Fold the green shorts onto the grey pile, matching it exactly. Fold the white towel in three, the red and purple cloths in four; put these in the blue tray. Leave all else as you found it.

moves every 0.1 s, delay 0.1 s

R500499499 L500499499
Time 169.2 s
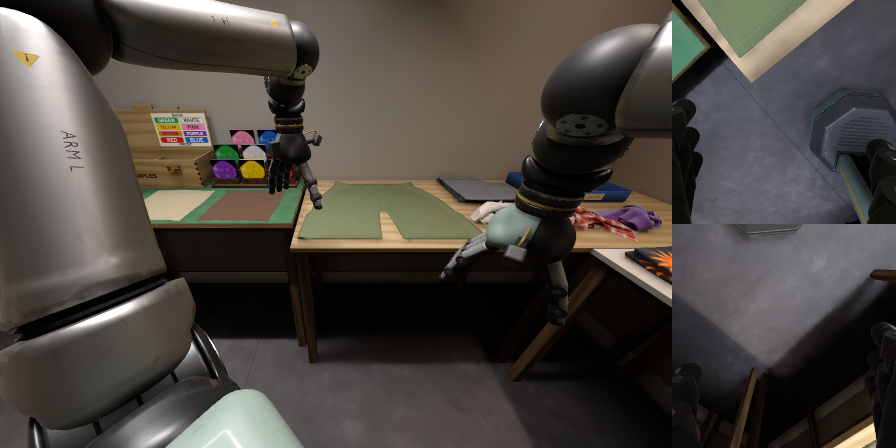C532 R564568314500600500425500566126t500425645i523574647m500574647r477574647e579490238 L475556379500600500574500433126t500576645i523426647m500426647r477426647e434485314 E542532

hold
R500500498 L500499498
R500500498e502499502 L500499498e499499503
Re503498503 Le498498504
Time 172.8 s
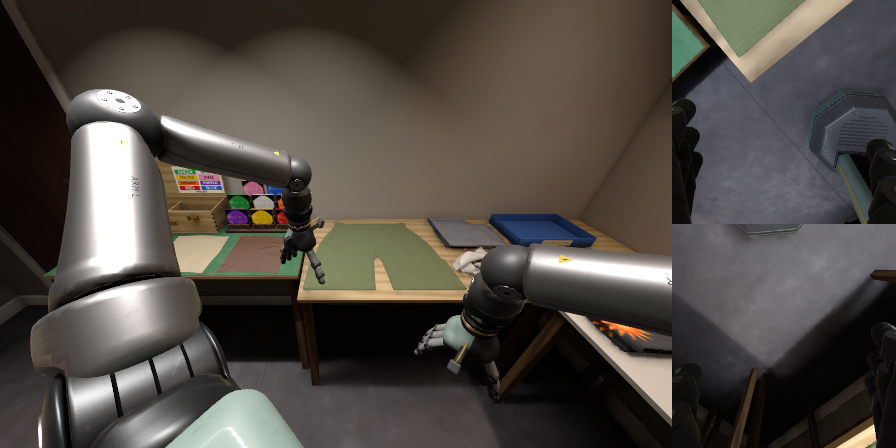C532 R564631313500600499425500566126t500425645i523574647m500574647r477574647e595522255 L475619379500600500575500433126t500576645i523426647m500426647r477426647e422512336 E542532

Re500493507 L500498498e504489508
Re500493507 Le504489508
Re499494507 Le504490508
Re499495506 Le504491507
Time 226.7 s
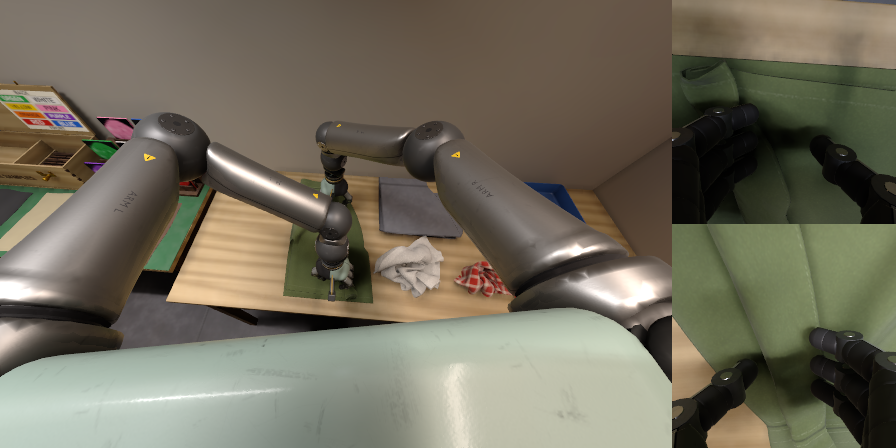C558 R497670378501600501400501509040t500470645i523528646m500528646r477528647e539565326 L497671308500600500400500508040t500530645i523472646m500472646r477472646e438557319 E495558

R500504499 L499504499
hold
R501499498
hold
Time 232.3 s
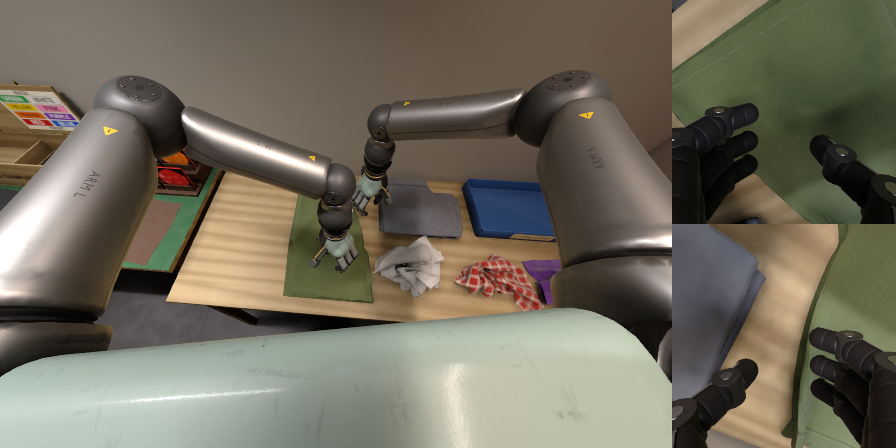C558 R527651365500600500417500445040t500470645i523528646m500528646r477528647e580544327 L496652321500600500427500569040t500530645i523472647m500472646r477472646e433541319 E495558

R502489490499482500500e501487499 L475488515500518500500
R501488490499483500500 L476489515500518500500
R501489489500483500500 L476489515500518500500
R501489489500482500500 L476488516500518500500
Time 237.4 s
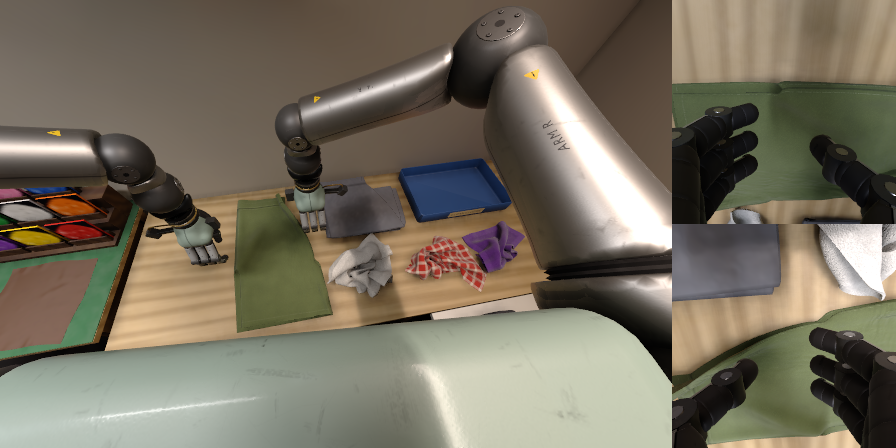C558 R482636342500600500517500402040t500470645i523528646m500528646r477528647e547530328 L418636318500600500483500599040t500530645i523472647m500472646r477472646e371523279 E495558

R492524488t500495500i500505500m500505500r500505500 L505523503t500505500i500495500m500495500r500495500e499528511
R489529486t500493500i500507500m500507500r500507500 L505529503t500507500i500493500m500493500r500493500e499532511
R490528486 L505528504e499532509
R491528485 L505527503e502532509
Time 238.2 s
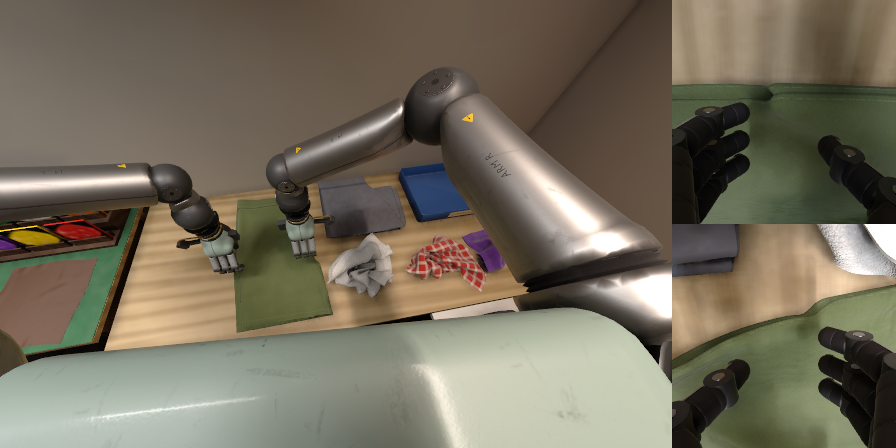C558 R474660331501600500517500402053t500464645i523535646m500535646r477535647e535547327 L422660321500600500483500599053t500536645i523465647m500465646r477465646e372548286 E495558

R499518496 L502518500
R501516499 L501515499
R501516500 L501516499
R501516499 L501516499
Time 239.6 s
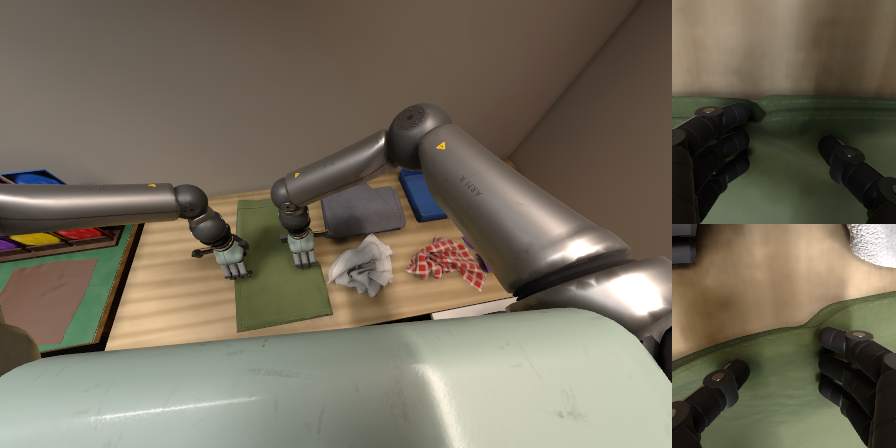C558 R473672330500600500517500401053t500464645i523535646m500535646r477535647e533556326 L422672321500600500483500599054t500536645i523465647m500465646r477465646e374554289 E495558

hold
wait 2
R501500499 L501500499
R501502499 L501502499
R501503499 L501503499
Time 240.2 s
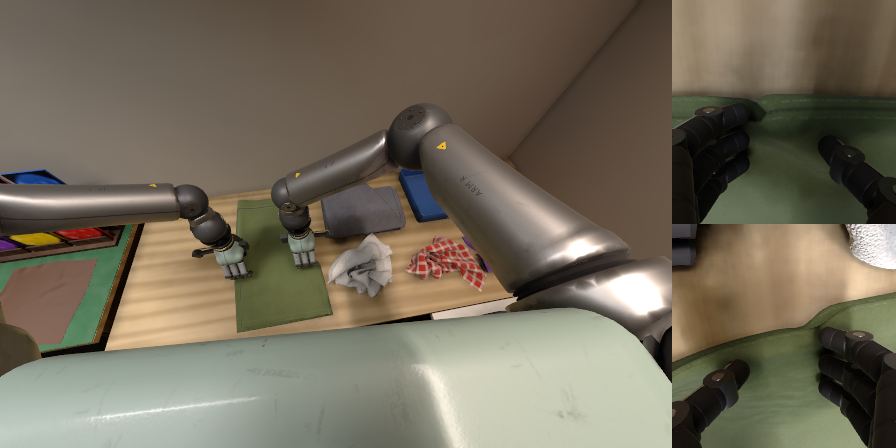C558 R473673330500600500517500402053t500464645i523535646m500535646r477535647e533556326 L423672321500600500483500599054t500536645i523465647m500465646r477465646e374555289 E495558

R501503499 L501502499
R501503499 L501502499
R501503499 L501502499
L501503499
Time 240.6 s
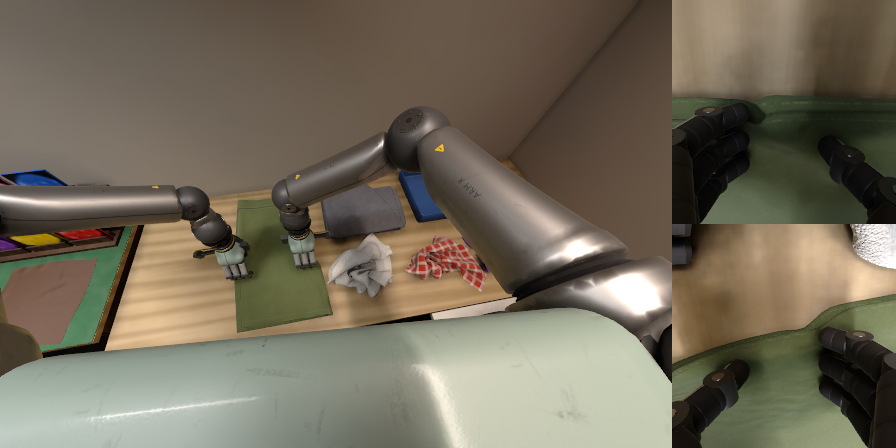C558 R473674331500600500517500402054t500464645i523535646m500535646r477535646e532557326 L422674321500600500483500599054t500536645i523465647m500465646r477465646e374556289 E495558

Rm500500501 L501503500
L501503500
R501503499
Ri500501501 Lm500500501r500500501
hold
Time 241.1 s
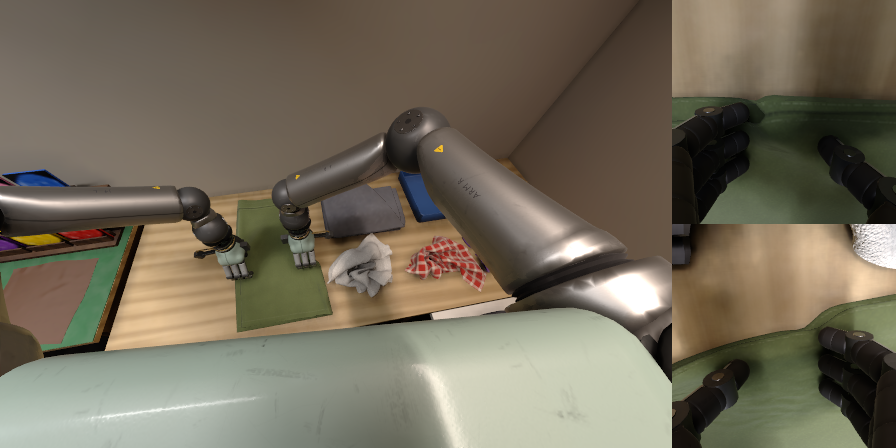C558 R473674331500600499517499402053t500463645i523534647m500534647r477535646e532557327 L422674322500600500483500599053t500536645i523465647m500465646r477465646e374556290 E495558

Rr500500501 Lt500501501
Rm500501501
Rt500501500i500499500m500499500r500499500 Lt500499501i500502500m500501501r500501501
Rt500505500i500495500m500495500r500495500 L501502499t500495500i500505500m500505500r500505500
hold
R501502500t500505500i500495500m500495500r500495500 Lt500495500i500505500m500505500r500505500
Rt500505500i500495500m500495500r500495500 Lt500495500i500506500m500505500r500505500
Rt500505500i500495500m500495500r500495500 L500502499t500494500m500505500r500505500
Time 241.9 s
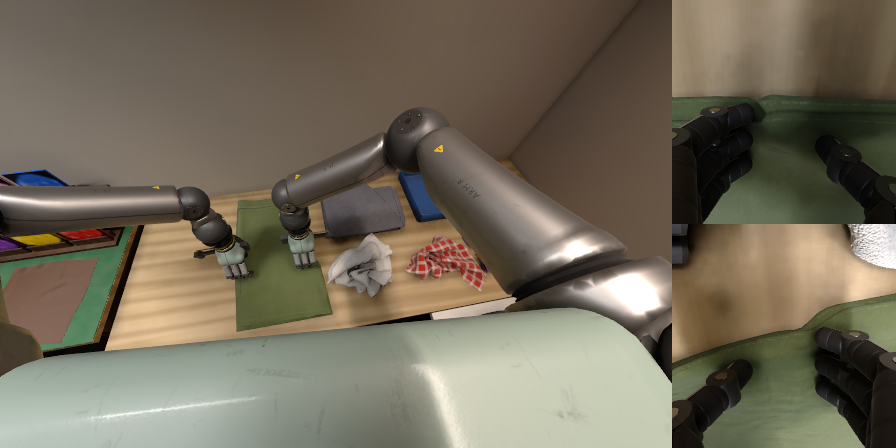C558 R473674331500600499517499402047t500467645i523531647m500531647r477532646e532557327 L422674322500600500483500599047t500533645i523470647m500469647r477468646e374556290 E495558

Rt500505500i500495500m500495500r500495500 Li500506500m500505500r500505500
Rt500505500i500495500m500495500r500495500 Lt500494500i500506500m500505500r500505500
Rt500505500i500495500m500495500r500495500 Lt500494500i500506500m500505500r500505500
R502503500t500505500i500495500m500495500r500495500 Lt500494500i500506500m500505500r500505500
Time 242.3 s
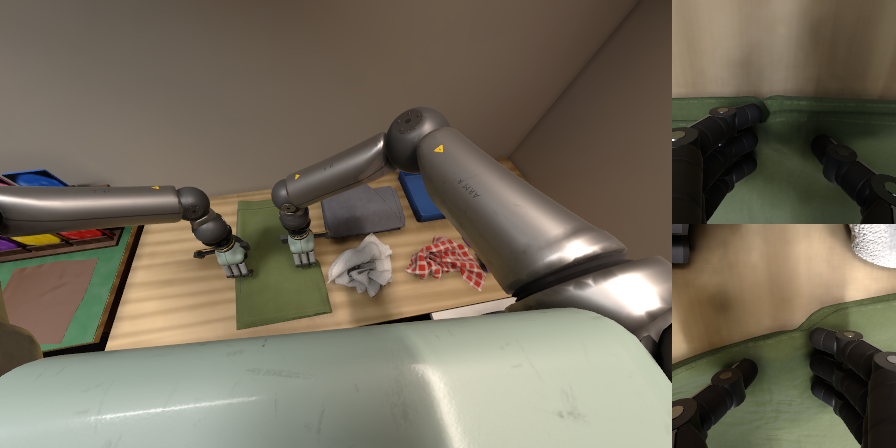C558 R473674331500600499517499402038t500471645i523527647m500527647r477527646e532557327 L422674322500600500483500599039t500530645i523476647m500473647r477472646e374556289 E495558

Rt500505500i500495500m500495500r500495500 Lt500494499i500506499m500505500r500505500
Rt500505500i500495500m500495500r500495500 Lt500493499i500506499m500505500r500505500
Rt500506500i500495500m500495500r500495500 Li500506499m500505500r500505500
Rt500506500i500495500m500495500r500495500 Lt500494500i500505500m500505500r500505500
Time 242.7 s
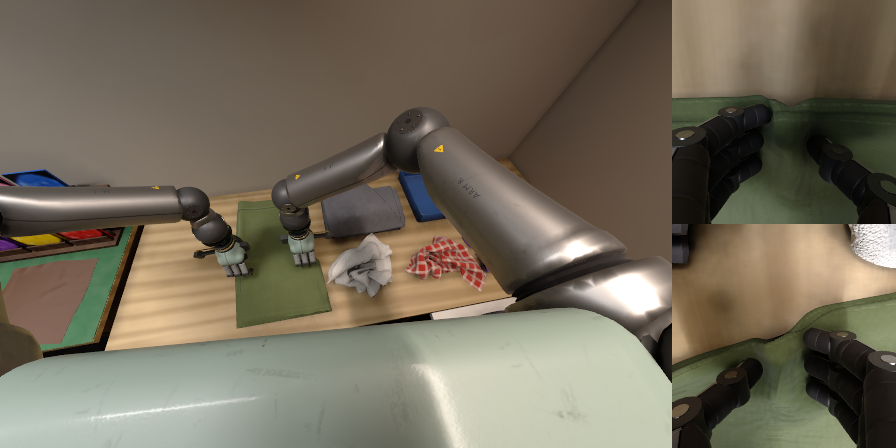C558 R473674331500600499517499402030t500475645i523522647m500522646r477523646e532557327 L422674322500600500483500599031t500526645i523482647m500478647r477477646e374556289 E495558

Rt500506499i500495500m500495500 Lt500494500i500505500m500505500r500505500
Rt500506499i500495500m500495500r500496500 Li500505500m500505500r500505500
R502502500t500506499i500495500m500495500r500496500 Lt500494500i500505500m500505500r500505500
Ri500495500m500495500r500496500 Lt500494499i500505500m500505500r500505500
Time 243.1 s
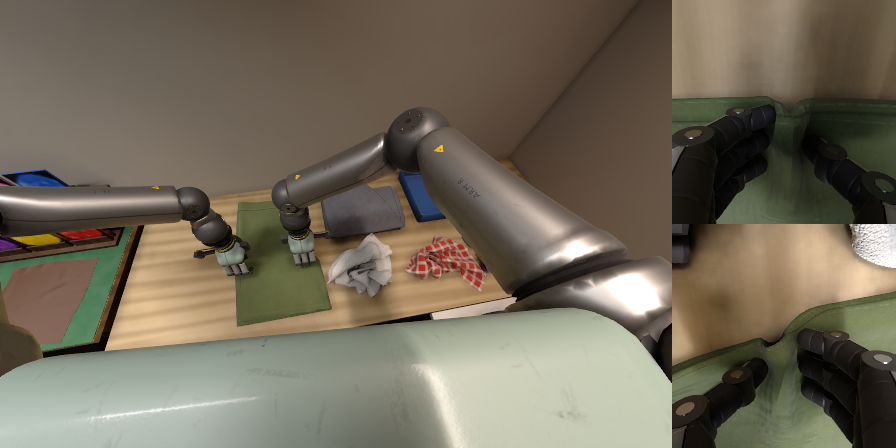C558 R473674331500600500517500402021t500479645i523518647m500518646r477519646e532557327 L422674322500600500483500599023t500522645i523487647m500482647r477481646e374556289 E495558

R502503500t500505500i500495500m500495500r500496500 Lt500499499i500506500m500505500r500505500
Rt500505500i500495500m500495500r500496500 Li500506499m500505500r500505500
Rt500505500i500495500m500495500r500496500 Li500506500m500505500r500505500
Rt500506500i500495500m500495500r500496501 Li500506500m500505500r500505500
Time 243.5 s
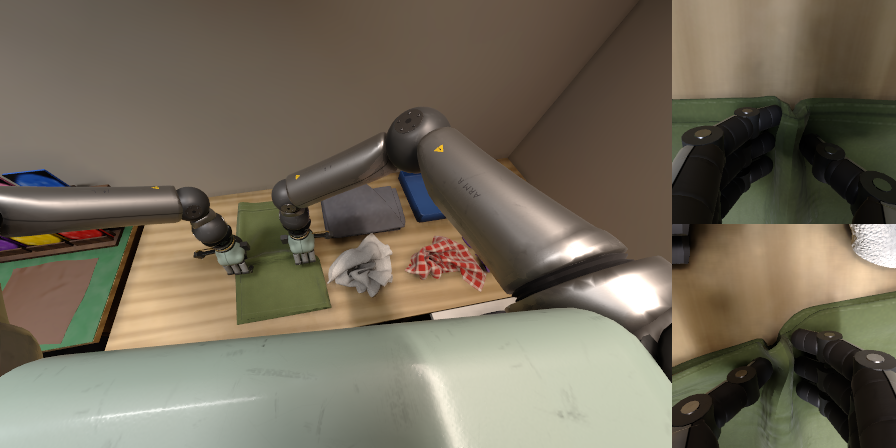C558 R473674331500600500517500402014t500482645i523514647m500514647r477515646e532557327 L422674322500600500483500599018t500522645i523492647m500487647r477486647e374556289 E495558

Rt500501499i500495500m500494500r500496500 Li500506500m500505500r500505500
Rt500501499i500494500m500494500r500495500 L500503500t500499500i500506499m500505500r500505500
R502503500i500494500m500496500r500494500 Lm500505500r500505500
Ri500494499m500499499 Lm500505500r500505500
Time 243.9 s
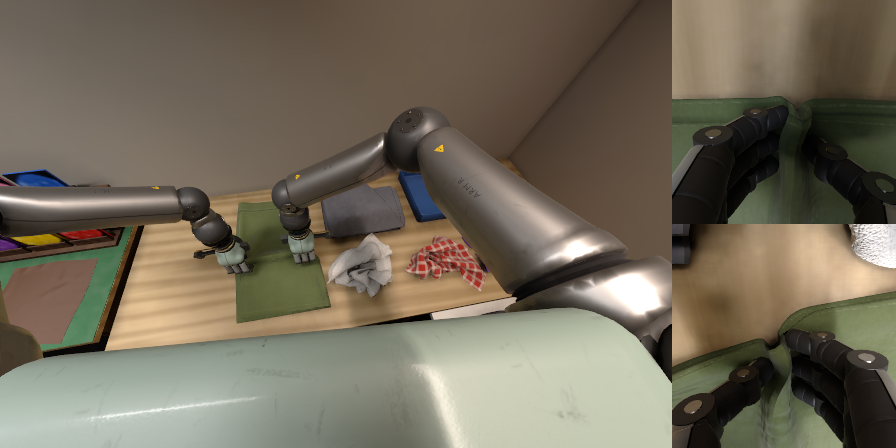C558 R473673331500600500517500402011t500482646i523509647m500511647r477512647e532557327 L422674322500600500483500599014t500523645i523497647m500491647r477491647e374556290 E495558

Ri500494499r500494499 L500502500m500506500r500505500
R501503501i500494499r500493499 Lm500506500r500505500
Ri500497500r500498499 Lt500499500m500506500r500506500
Rt500512495i500495497m500494498r500494497 Lm500502499r500501499
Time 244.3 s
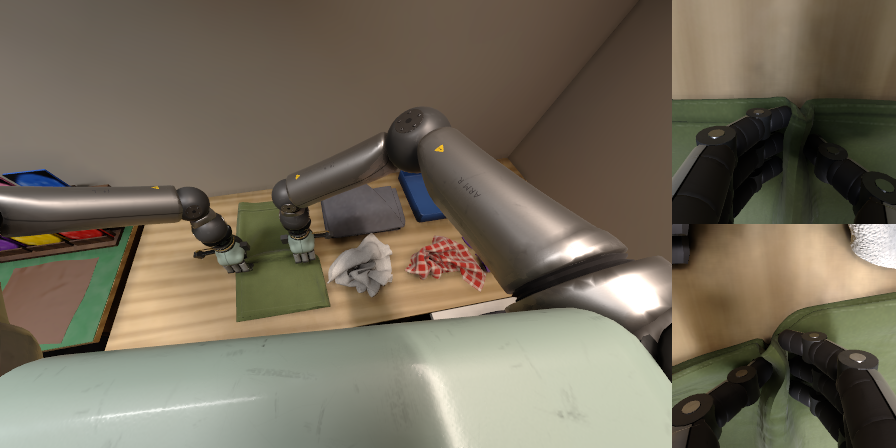C558 R473673331500600500517500402012t500482646i523504647m500511647r477509647e532557327 L422674322500600500483500599010t500523645i523498647m500495647r477495647e374556289 E495558

Rt500522490i500490495m500489496r500489495 Lt500488496i500507497m500507496r500506497
Rt500528486i500487493m500485494r500485493 Lt500477491i500512494m500512494r500510494
Lt500471487i500515492m500515492r500514493
Lt500474488
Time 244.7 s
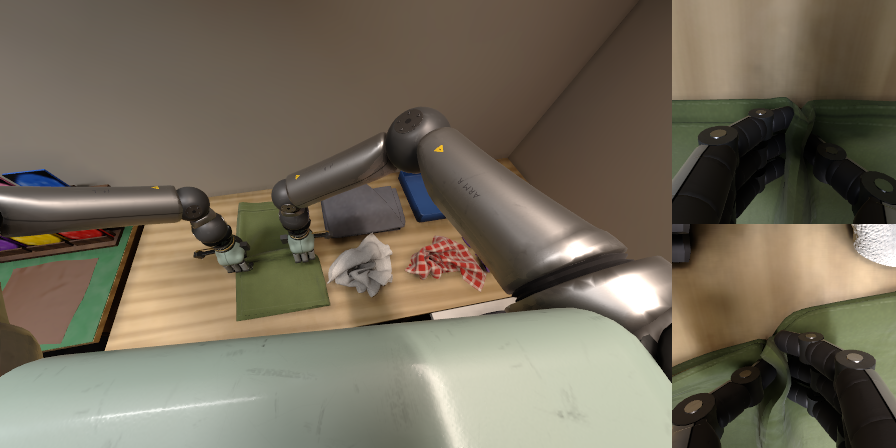C558 R473674331500600500517500402005t500486644i523502646m500509646r477506646e532557326 L422674322500600500483500599005t500519644i523502645m500497646r477498645e374556289 E495558

Li500511494
hold
R503503499
L500503499
hold
R502503500500500500500 L500502499
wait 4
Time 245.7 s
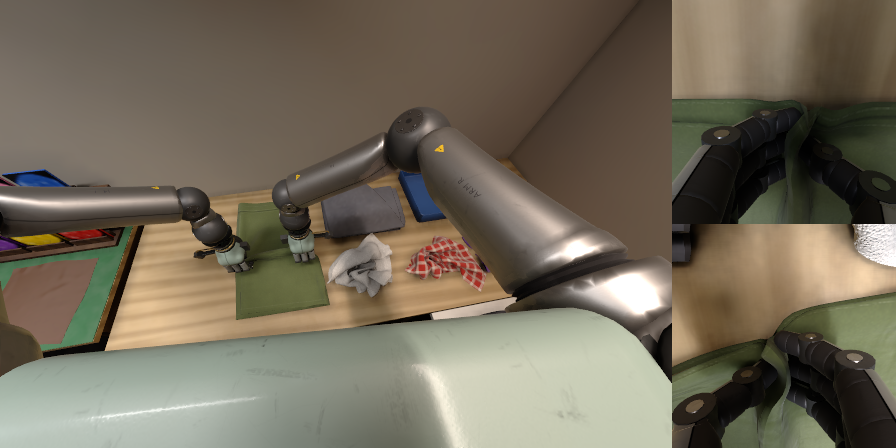C558 R473674331500600500518500402005t500487644i523502646m500509646r477505646e532557327 L422674322500600500483500599004t500518644i523503645m500496646r477500645e374556289 E495558

hold
hold
hold
L500503499
hold
hold
L500502499
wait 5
L500503499
hold
hold
hold
hold
L500502499
R502497499501500500500 L500496499
R502491499 L500490499501500501500
R502487499502501500500 L500486499502500501500
R502484499i500489494 L500484498
R502484498502500500500r500489495 L501483498502500500500
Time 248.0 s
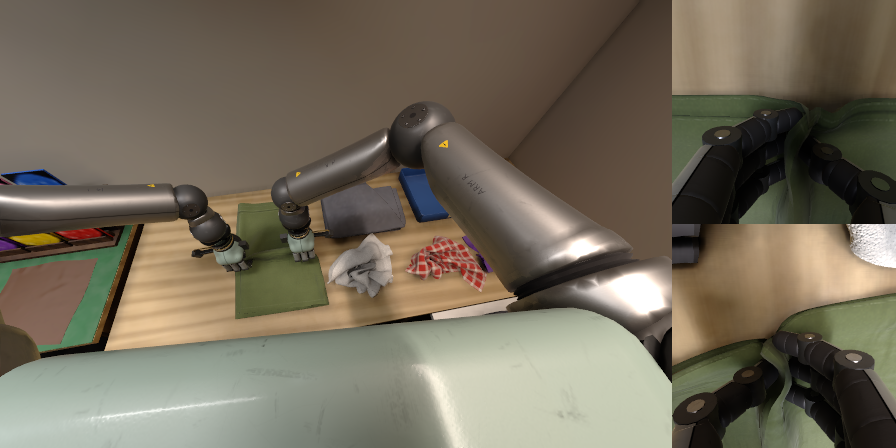C558 R473669330500600502517502401004t500488644i523501645m500510646r477504645e534554327 L422670321499600502483498599004t500518644i523504644m500496646r477501644e373553287 E495558

R502484498502500500500m500485494 L501483498
R502484499 L500484499501500501500
R501485500501500500500 L500484500502500501500
R501485500502500500500 L500484499
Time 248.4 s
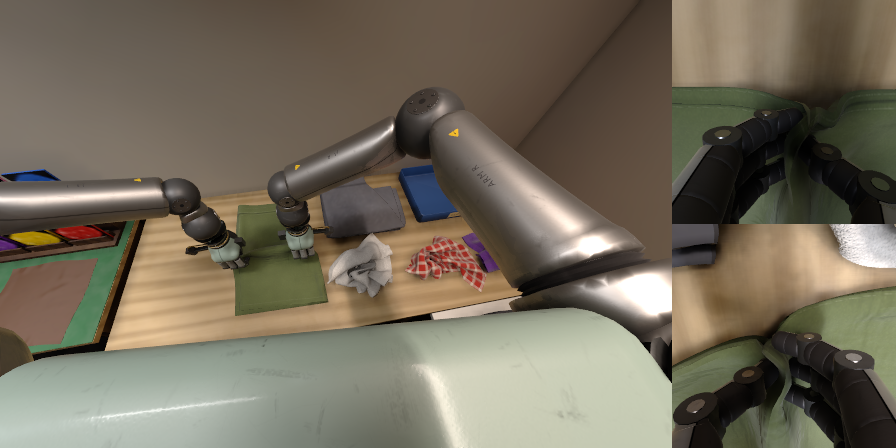C558 R473663330499600504517504402004t500488644i523500645m500510646r477504645e535549328 L423663321499600504483496598004t500518644i523504644m500496646r477501644e371550285 E495558

R501484499502500500500 L501484499502499500500
R502485498502500500500 L501484499
R502485498 L500484498501500501500
R501484499502500500500 L500484499502500501500
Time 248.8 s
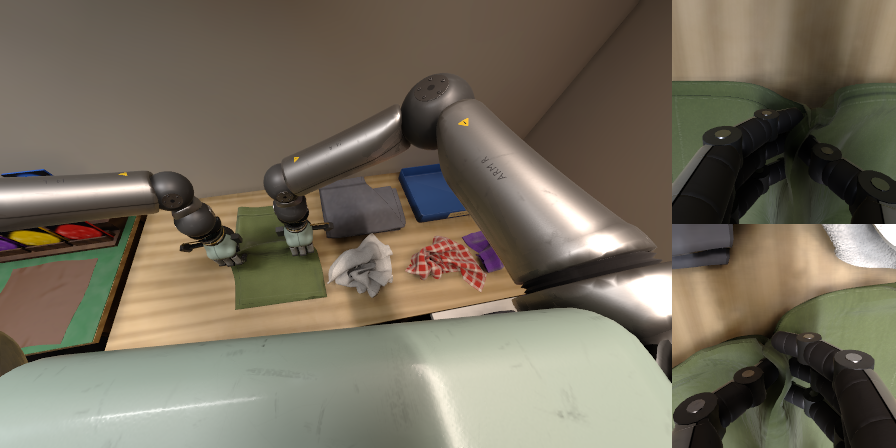C558 R473657330499600507517507402004t500488644i523500645m500510646r477503645e536545328 L422657321499600507483493598004t500518644i523504644m500496646r477501644e369547283 E495558

R501486499 L501485499
R502491500501501500500 L501490499501500500500e499494498
Le500497500
hold
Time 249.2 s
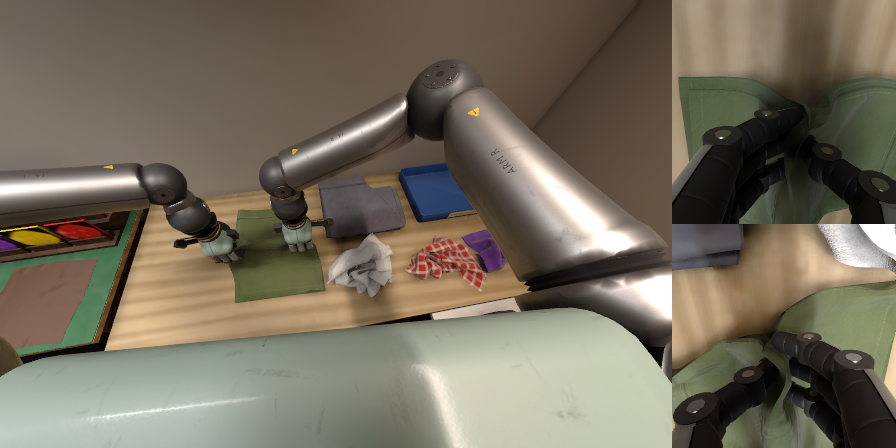C558 R473652330499600509517509402004t500488644i523500645m500510646r477503645e537542328 L422651321498600508483491598004t500518644i523504644m500496646r477501644e369545282 E495558

hold
hold
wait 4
R501488499502500501500 L500488500502500501500
R501477500505500501500e502482499 L500477500505500501500
